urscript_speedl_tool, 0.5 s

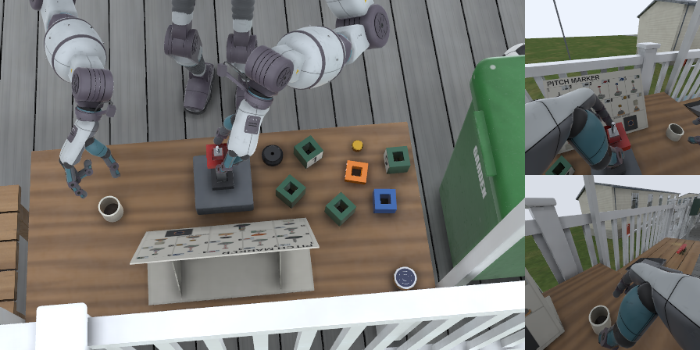R -430 1697 636, 34 81 -48, -82 1 -57, 48, tips 22 11 154, 21 105 154, 9 54 93. L -112 1572 660, -49 87 -3, -8 -1 100, 31, tips 21 -22 153, 22 -92 154, 9 -56 78. Camera 1804, -1 93 36, 100 1 0

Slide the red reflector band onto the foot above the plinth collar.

speedl(in_tool([0.000, 0.000, 0.000, 0.00, 0.00, 0.00]), a=5) # right
rq_move(151) # right
set_thumb([0.000, 0.000, 0.000]) # right
set_index([0.000, 0.000, 0.000]) # right
set_middle([0.000, 0.000, 0.000]) # right
speedl(in_tool([-0.103, 0.001, 0.184, 0.00, 0.00, 0.00]), a=5) # left
rq_move(221) # left
set_thumb([0.000, 0.000, 0.000]) # left
set_index([0.000, 0.000, 0.000]) # left
set_middle([0.000, 0.000, 0.000]) # left
